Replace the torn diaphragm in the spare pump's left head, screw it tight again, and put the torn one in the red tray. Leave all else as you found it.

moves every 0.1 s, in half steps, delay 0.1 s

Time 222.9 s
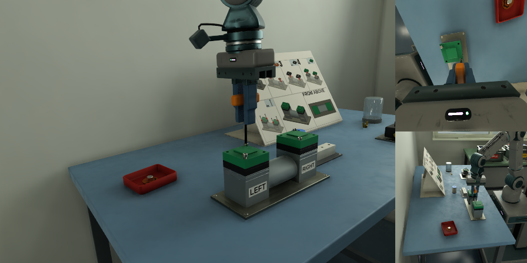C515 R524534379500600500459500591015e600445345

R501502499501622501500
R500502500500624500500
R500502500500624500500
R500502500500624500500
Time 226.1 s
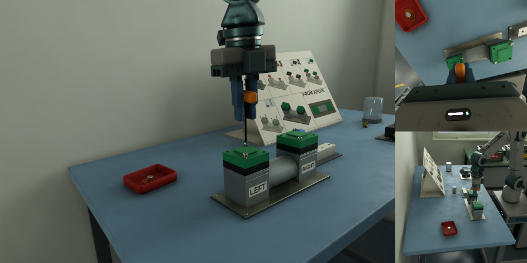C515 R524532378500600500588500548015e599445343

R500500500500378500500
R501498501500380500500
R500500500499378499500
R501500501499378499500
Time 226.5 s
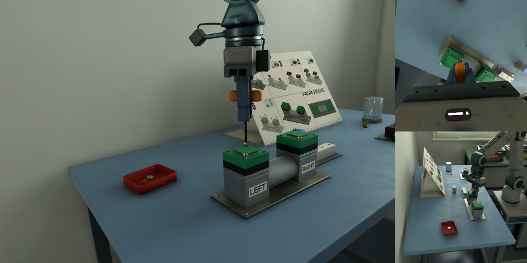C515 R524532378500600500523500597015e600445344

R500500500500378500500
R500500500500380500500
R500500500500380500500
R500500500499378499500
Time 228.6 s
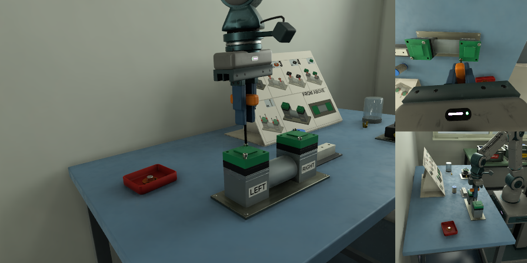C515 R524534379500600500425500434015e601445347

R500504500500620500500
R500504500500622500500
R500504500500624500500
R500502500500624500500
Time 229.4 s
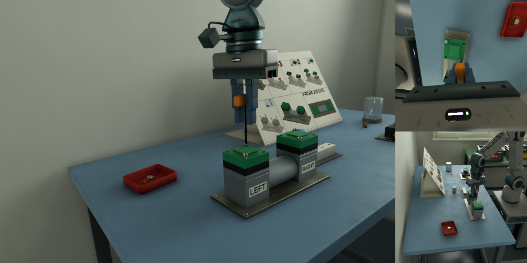C515 R524534379500600500433500574015e600445346

R500502500500624500500
R501502499501624501500
R501502499501624501500
R500502500500622500500
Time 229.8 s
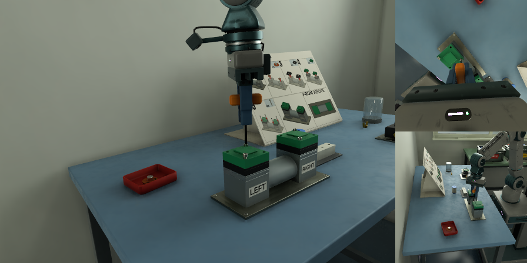C515 R524534379500600500510500600015e599445345

R500502500500622500500
R500502500500622500500
R499502499501624501500
R500502500501624501500
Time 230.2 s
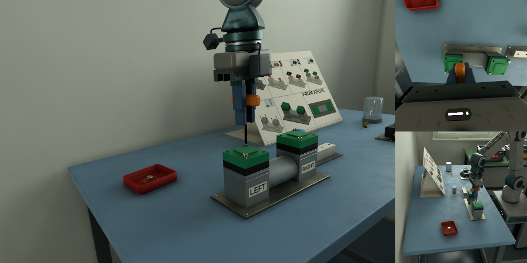C515 R524534379500600500580500560015e599445344

R500502500500624500500
R499502499500622500500
R499502499500612500500
R499502499503598500500
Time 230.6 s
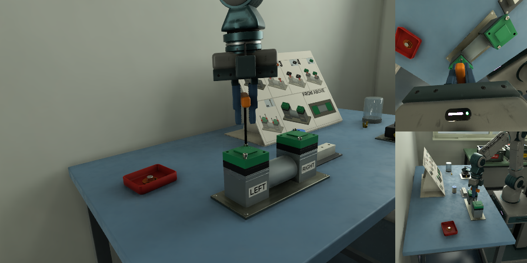C515 R524534379500600500598500482015e598445343

R499502499500578500500
R500502500500558500500
R499502499500534500500
hold
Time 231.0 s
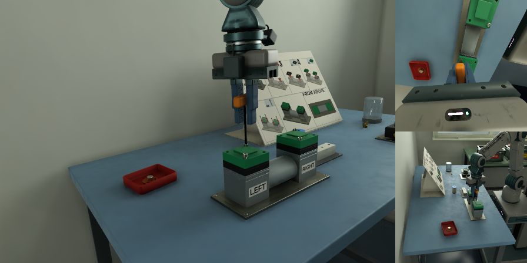C515 R524534379500600499576500435015e598445343

R499502499501508499500
hold
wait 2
R499502499500498500500
R499500499500492500500
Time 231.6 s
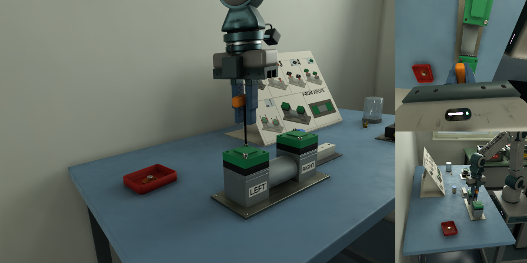C515 R524534379500600500572500431015e598445343

R499496499500488500500
R500488500500488500500
R500482500
R501478499500492500500
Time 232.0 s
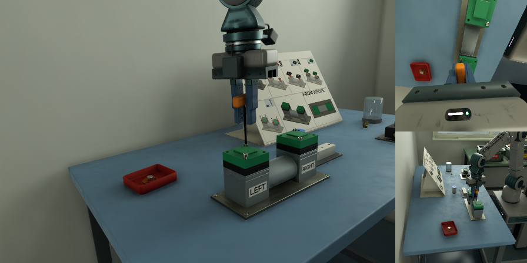C515 R524534379500600500577500436015e598445343

R501484499500464500500
R500488497500432500500
R500488494500406500500
R498488490499394499500
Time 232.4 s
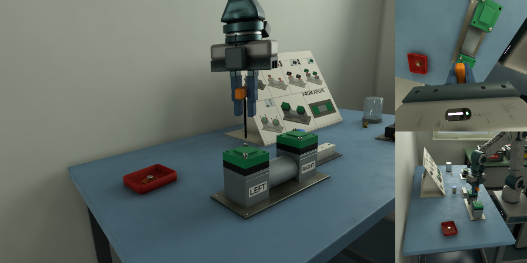C515 R524530378500600500590500456015e600444342

R497490489499388499500
R497492489499386499500
R498494487499386499500
R499494486497386500500
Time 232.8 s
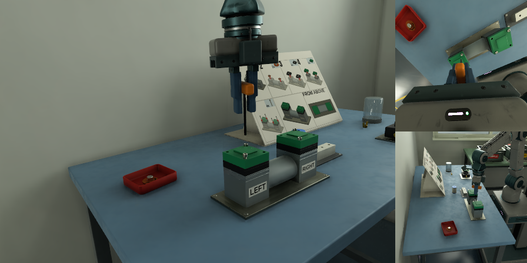C515 R523528376500600500596500529015e600444342

R499496486497386500500
R498496485499386501500
R498496485500386500500
R498496485500386500500
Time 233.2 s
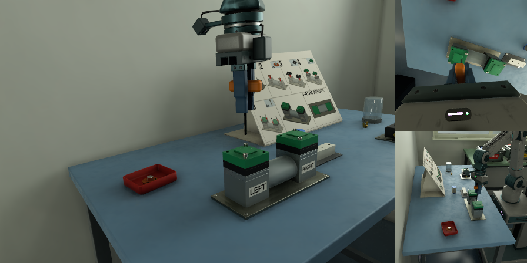C515 R523527373500600499547500588015e601444342

R498498485500386500500
R496498486500386500500
R496498486499386499500
R498498485499386499500
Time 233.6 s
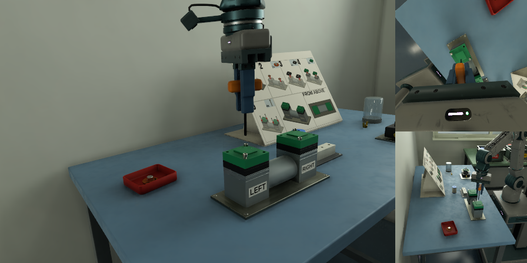C515 R522527370500600500471500596015e602444341

R498498485497386500500
R498498485499386501500
R496498486499386501500
R498500485500386500500
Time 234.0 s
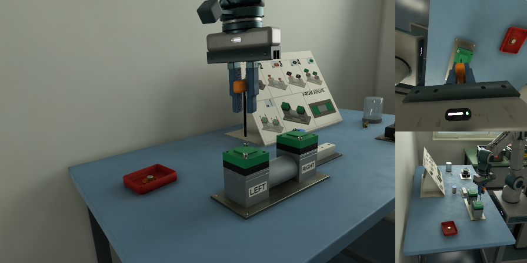C515 R522526367500600500412500547015e602444341

R498500485500386500500
R499500486500388500500
R498500487500398500500
R499500489499412499500
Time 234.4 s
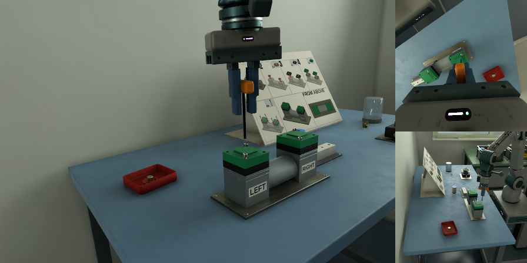C515 R521526364500600500404500470015e603444341

R498500490499434499500
R498500496499456501500
R500500497499478501500
hold
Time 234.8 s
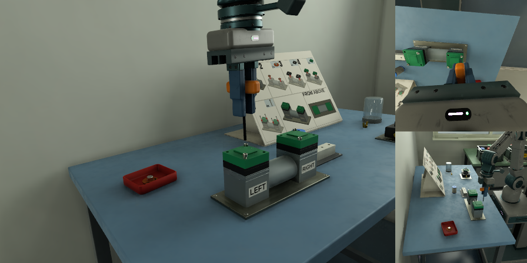C515 R521526362500600500429500429015e603444341

hold
hold
hold
R500512500
R500524500
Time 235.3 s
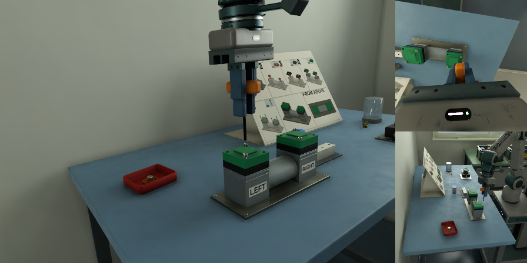C515 R521526362500600500432500427015e603444340

R500530500
R500524500
R500516500
R500510500
